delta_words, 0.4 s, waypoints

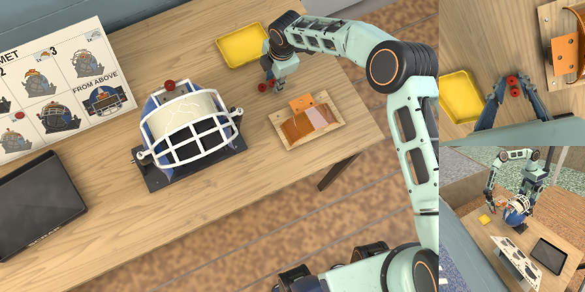R 155 1234 601, 0 100 0, 42 0 -91, 36. Base. Camera 1976, 0 95 31, 100 0 0

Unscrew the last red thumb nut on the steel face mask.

R left 1 up 16 tipaway 0 B500499500
